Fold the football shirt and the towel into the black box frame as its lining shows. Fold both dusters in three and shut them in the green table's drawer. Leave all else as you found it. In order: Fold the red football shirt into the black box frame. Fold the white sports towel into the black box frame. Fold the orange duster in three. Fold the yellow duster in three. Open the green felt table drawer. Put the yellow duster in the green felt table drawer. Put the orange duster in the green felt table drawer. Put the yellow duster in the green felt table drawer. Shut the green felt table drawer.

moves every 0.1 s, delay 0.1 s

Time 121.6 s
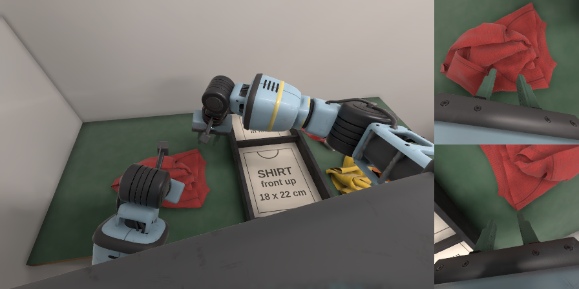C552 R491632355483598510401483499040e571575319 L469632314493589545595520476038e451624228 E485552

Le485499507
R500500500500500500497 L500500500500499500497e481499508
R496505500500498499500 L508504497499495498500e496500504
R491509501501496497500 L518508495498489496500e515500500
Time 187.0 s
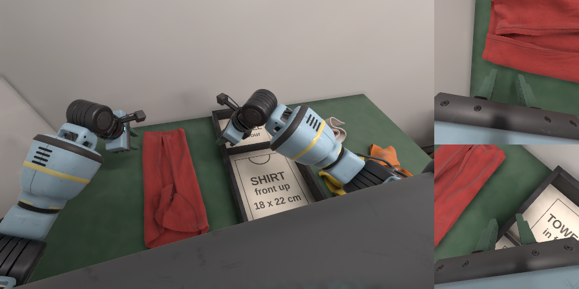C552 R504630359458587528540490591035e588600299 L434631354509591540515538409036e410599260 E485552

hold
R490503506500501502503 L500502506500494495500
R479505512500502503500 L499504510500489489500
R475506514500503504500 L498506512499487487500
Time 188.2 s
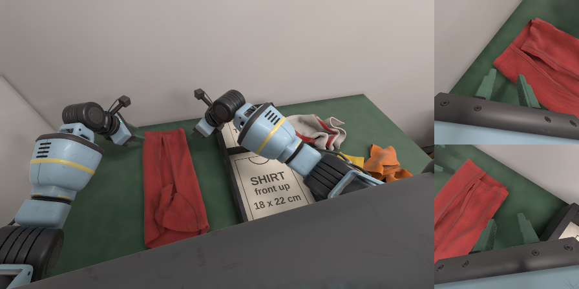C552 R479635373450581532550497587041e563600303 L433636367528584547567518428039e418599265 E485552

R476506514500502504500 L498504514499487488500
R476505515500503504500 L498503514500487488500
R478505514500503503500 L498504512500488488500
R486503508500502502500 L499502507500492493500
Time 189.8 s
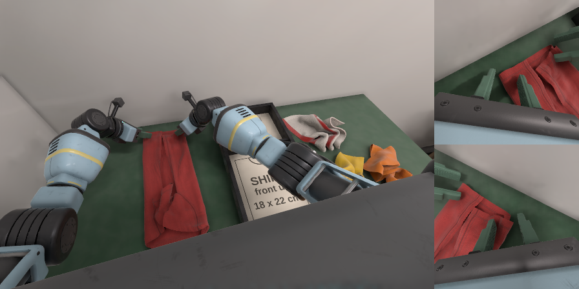C552 R465645382444577531554506584041e545594305 L434645376538577552584495446042e423594271 E485552

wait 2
L500500500
hold
R500501500 L500501500
R500503500 L500502500
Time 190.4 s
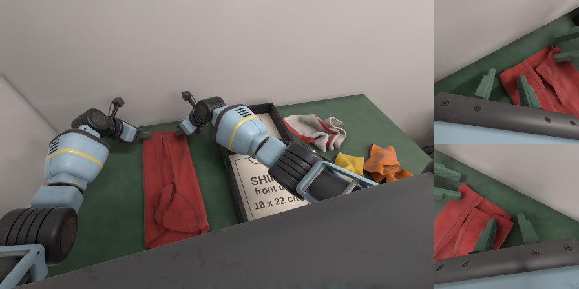C552 R465644382444576531554505584041e545594305 L434645376538577552584495446042e423594271 E485552

R500503500 L500503500
R500503500 L500503500
R500504500 L500503500
R500504500 L500503500
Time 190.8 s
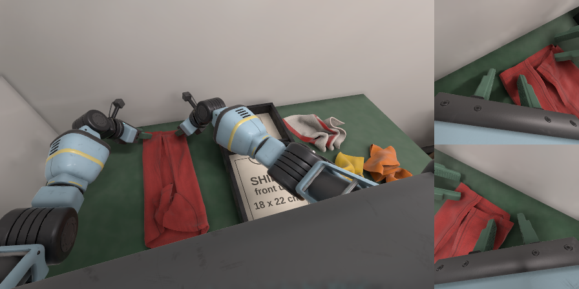C552 R465646382444576531554505584041e545594305 L434646376538577552584495446042e424594271 E485552

R500503500 L500503500
R500504499 L500503500
L500503500
R500504500 L500504501
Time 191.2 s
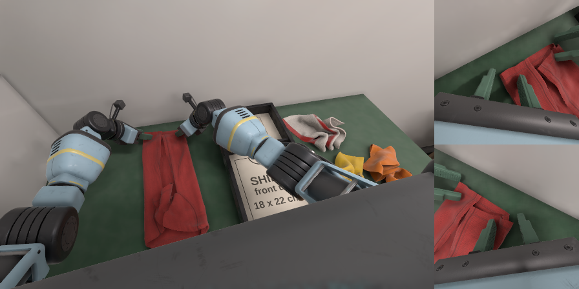C552 R465646382443576531554506584041e544594305 L433647376538577552584495446042e424594272 E485552

R500505500 L500504501
hold
L500504500500500500500
hold
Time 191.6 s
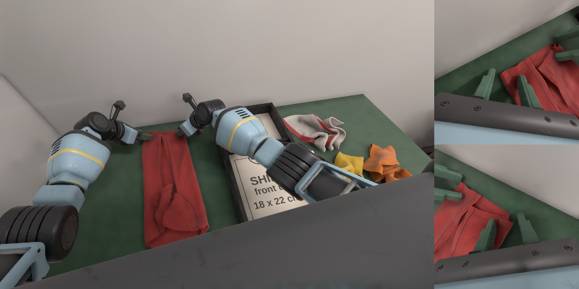C552 R465647382443576531554506584041e544594305 L433648376538576552584495446042e424593272 E485552

hold
R500504500
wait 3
R500504500500500499497 L500504500499500501496
hold
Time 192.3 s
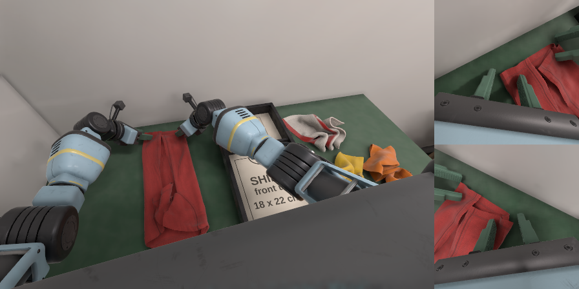C552 R465646382443576531554506584041e544594305 L433648376538576552584495446042e424594272 E485552

R500504500500500499496 L500503500500500501495
L500504500
R500505500500500499495 L500504500500500500495
hold
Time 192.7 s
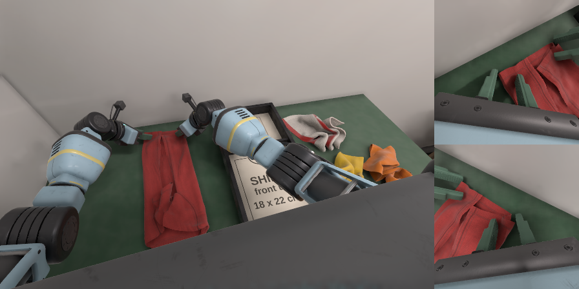C552 R465646382443576531553506584030e544594305 L434648376539576552584494446030e424594272 E485552

R501505500500500499495 L500504500500500501495
hold
R501505500500501499496 L500504500499499501496
L500505500
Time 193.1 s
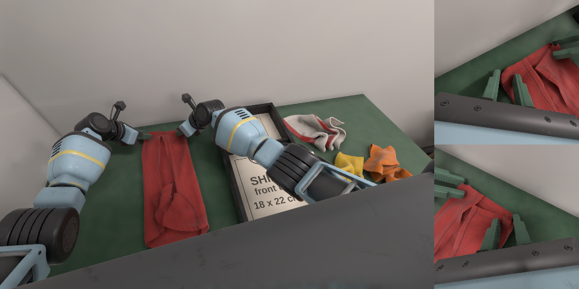C552 R464646381443576531553506584022e544594305 L434648376539576552584494446022e424594272 E485552

R501505500500500499495 L500505500500500501495
L501504499
R501505500500500499496 L500504499499500501495
L500505500
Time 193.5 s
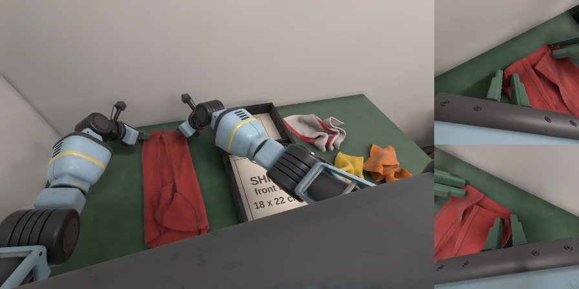C552 R464646381443576531553506584013e544595305 L435648375539576552584495446013e424595271 E485552

R501505500500500499496 L500505500500500500497
L500504500
R501506500 L500504500499500501497
hold
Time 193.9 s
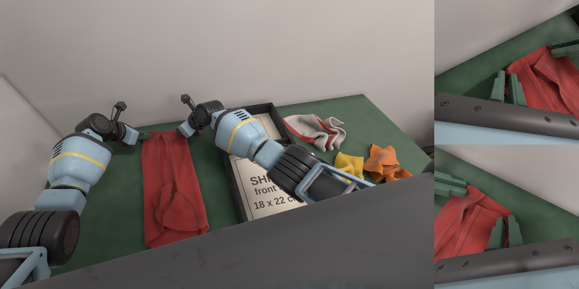C552 R464646381442576531553506585009e544595305 L435648375539576553584494446009e424595271 E485552

L500504500500500501505
hold
R501505500
hold
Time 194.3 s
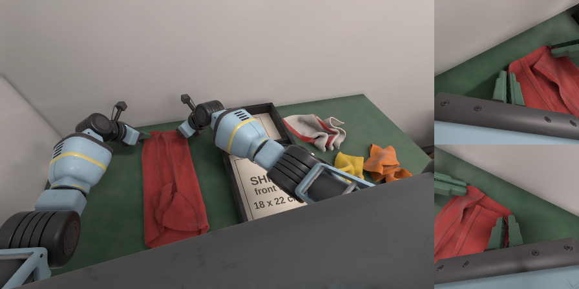C552 R464646381443576531553506584009e545595305 L435647375538576553584495446004e424596271 E485552

hold
L500505500
R501506500499501499497 L500505499499500500497
hold
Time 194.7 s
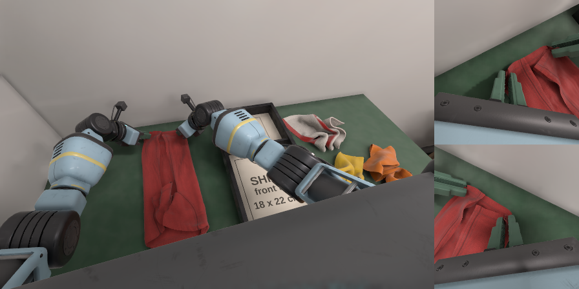C552 R464646381443576531553506584008e544595305 L435648375538576553584495446008e424595271 E485552

R501505500500500498500 L500505499
hold
R501506499 L501505499
hold
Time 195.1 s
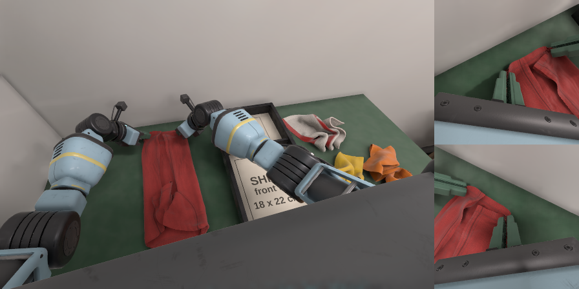C552 R464646380443576532554505584004e544595305 L435648375538576553584495446004e424596270 E485552

R501505499
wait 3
R501506499
hold
L501504499
hold
L500505499
R501505499
hold
hold
R501506500
hold
hold
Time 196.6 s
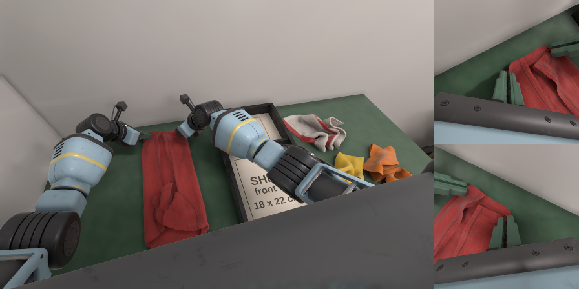C552 R464646380443576532554505584004e544595305 L435648375538576553584495446004e424596270 E485552

R501505499
hold
hold
hold
R501506500
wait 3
R501505499
hold
hold
R501506499
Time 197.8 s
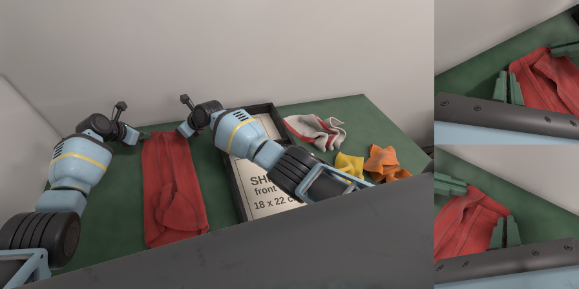C552 R464646380443576532554505584004e544595304 L435647375538576553584495446004e424596270 E485552

hold
hold
hold
hold
hold
hold
hold
hold
hold
hold
R501505500
hold
R501506499
hold
hold
hold
hold
L501506499
hold
L500505499
hold
hold
hold
R501505500
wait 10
R502496496502498498500 L501496495501501504500
R504488492506496496500 L501487490504503509500
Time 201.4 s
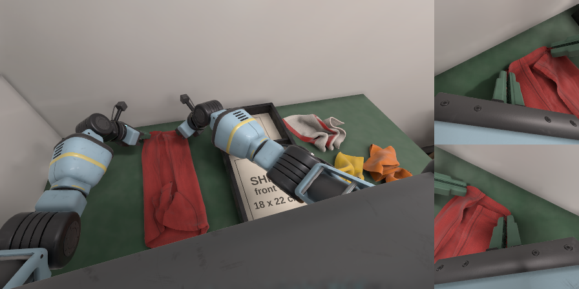C552 R464646380443576532554505584004e544595304 L435647375538576553584495446004e424596270 E485552

R504481490508495496500 L501480489506504511500
R504478489507495496500 L502478489506504510500
R505480490507495496500 L502480489506504509500
R504481491507495496500 L501481490506504509500
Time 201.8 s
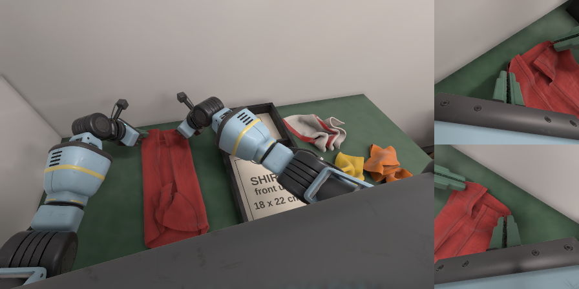C552 R465637375446576536547492588004e553599303 L436639370529576557580513442004e421604261 E485552

R503481491507495496500 L501481490506504510500
R503481490507495496500 L502480489505504510500
R504483486507495496500 L503482485504504510500
R505485483507494496500 L504484482504505510500
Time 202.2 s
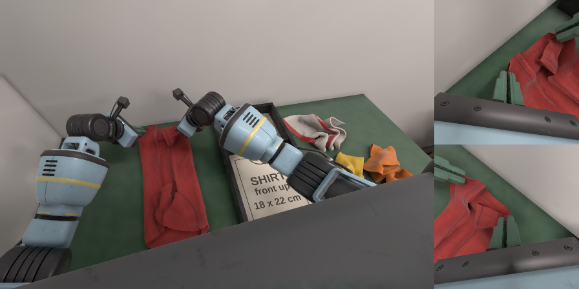C552 R467629371447575540540479589004e559600303 L437629365521575562574530439004e418607255 E485552

R506485481506493496500 L505485480503505510500
R506484481506494495500 L505484480503505510500
R505485481506494495500 L504485480503505510500
R505486481506494496500 L504485480503505510500
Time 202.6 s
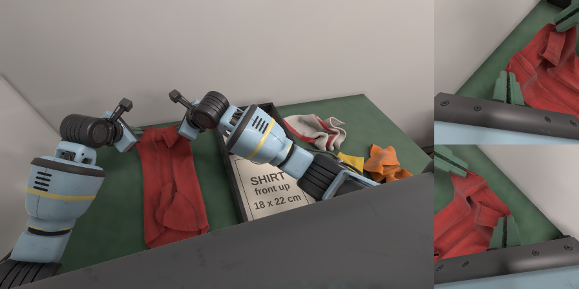C552 R470622363449574543530468590004e564600303 L439622356515574565563544436004e415610250 E485552

R505485480506494496500 L505484480503505510500
R505485480507494495500 L505484481503505510500
R505484481507493495500 L504485481502505510500
R504486483506494496500 L504486482502505509500
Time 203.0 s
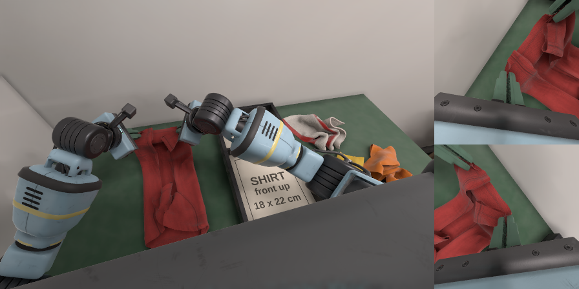C552 R472615354449573546519457588004e569600303 L441615348508573568551555434004e411610246 E485552

R503492489 L502491489502503506500
R501498497501499499500 L501498496
hold
hold
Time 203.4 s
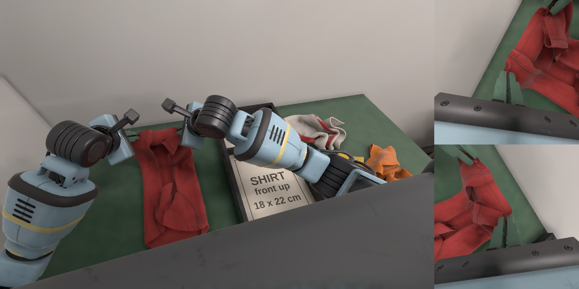C552 R473612350449572547514453587004e570599304 L442612343506572569544560434004e409610245 E485552

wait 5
L500500500
hold
hold
Le504502500
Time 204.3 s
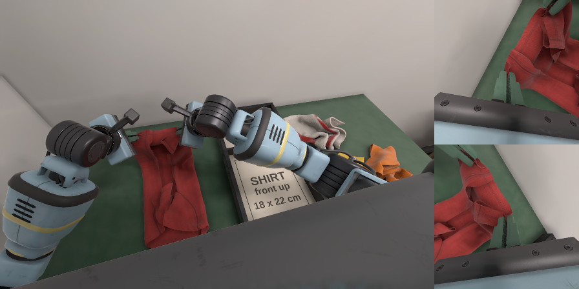C552 R473612350449572547514453587004e570599303 L442612344506572569545560434004e409610245 E485552

L500500500e513507499
Le522511498
Le527512498
Le529511498
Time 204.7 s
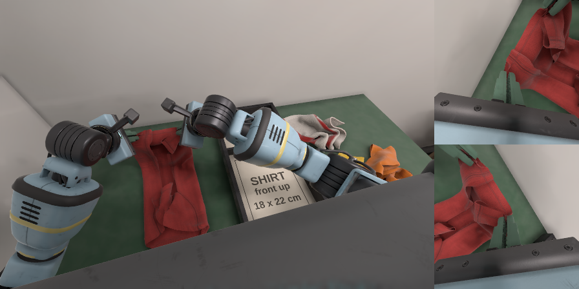C552 R473612350449572547514453587004e570599303 L442612344506572569545560434004e418614244 E485552

Le524508499
hold
hold
hold
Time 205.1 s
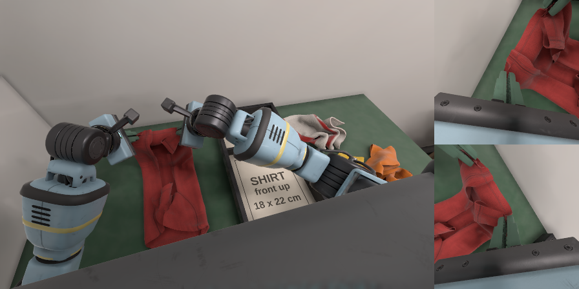C552 R473612350449572547514453587004e570599303 L442612344506572569545560434004e424616244 E485552

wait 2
B499500500
B491500500
B478500500
B466500500
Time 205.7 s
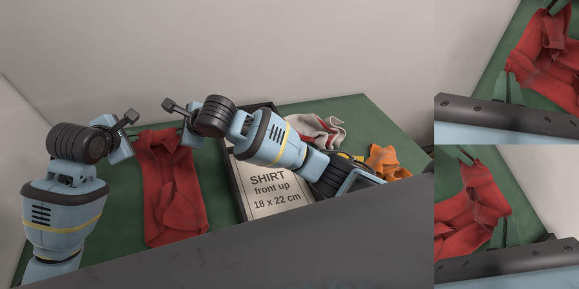C553 R473612350449572547514453587004e571599302 L442612343506573569545560433004e424616242 E485552

R502497495 B464500500
B473500500
hold
hold
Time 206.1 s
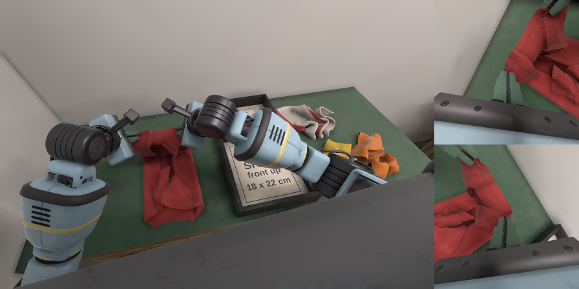C552 R473611351449572547514452587004e570600305 L442611344505572569545561434004e423616246 E485552

L499503505499501500500
hold
hold
hold
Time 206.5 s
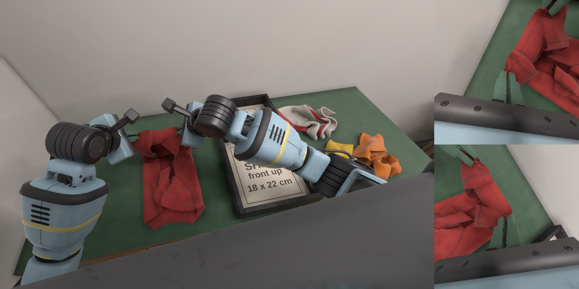C552 R473612350449572547514453587004e570600304 L442611344506572569544560433004e423616245 E485552

L499501501
hold
hold
hold
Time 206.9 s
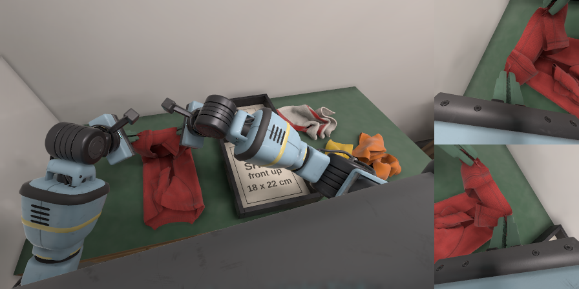C552 R473612350449572547514453587004e570599303 L442612344506572569544560433004e423616244 E485552

hold
hold
hold
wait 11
R503504491500498498500 L502505491499502501500
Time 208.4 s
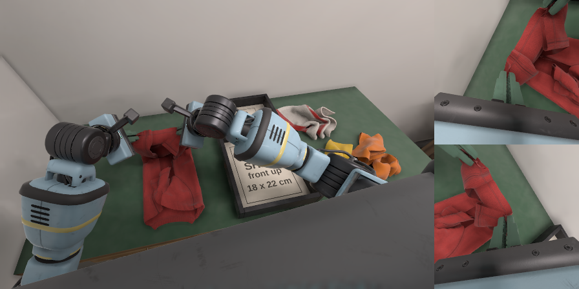C552 R473612350449572547514453587004e570600303 L442612344506572569544560433004e423616244 E485552

R505509482500497497500 L505509482498503502500
R506511478500496497500 L506511478498504502500
R506511478500496497500 L505511478498504502500
R506511479500496496500 L505511478497504502500
